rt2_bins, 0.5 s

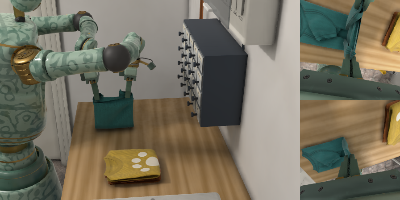R 463 -209 911, -19 -10 -98, -35 -92 16, 4. L 344 -170 910, 8 -18 -98, -35 -93 15, 4. Base. Camera -49 -1571 1631, 36 81 -46, 91 -41 -1

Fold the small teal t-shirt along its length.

0 127 127 129 128 128 128 255 127 127 128 128 128 128 255 128 128 128
